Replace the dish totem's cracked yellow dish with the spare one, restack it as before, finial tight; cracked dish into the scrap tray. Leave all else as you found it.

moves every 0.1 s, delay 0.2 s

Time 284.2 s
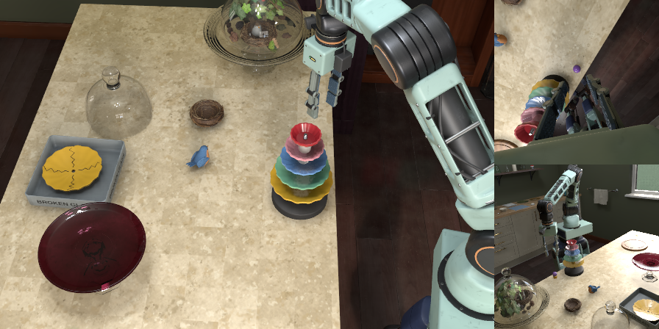C549 R540743502500600499575500566048e555637425

R500534500e488514508
R500524500e494510507
R500513500
R500505499
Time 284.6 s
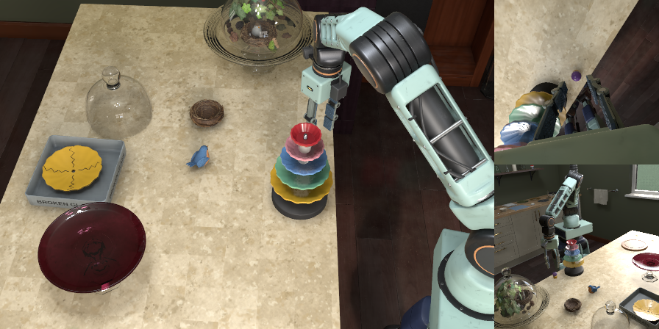C549 R540761501500600500575500566048e551643430

hold
hold
hold
R500506500
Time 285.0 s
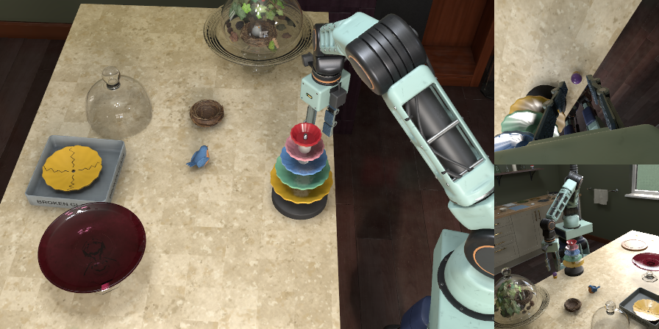C549 R540763501500600500575500566048e550644430

R500513500
R500519500
R500521500
R500517500
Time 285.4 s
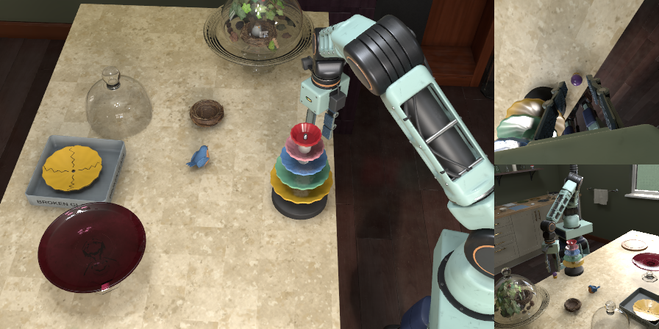C549 R540768501500600500575500566048e549646432

R500511499
R500505499
hold
hold
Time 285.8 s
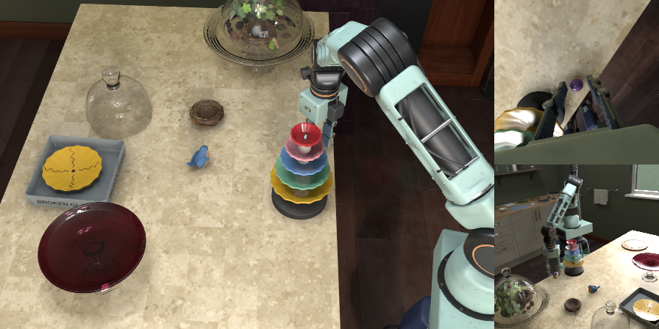C549 R540773501500600500575500566048e548648434

R500500501500500500474
hold
R500500500
hold
hold
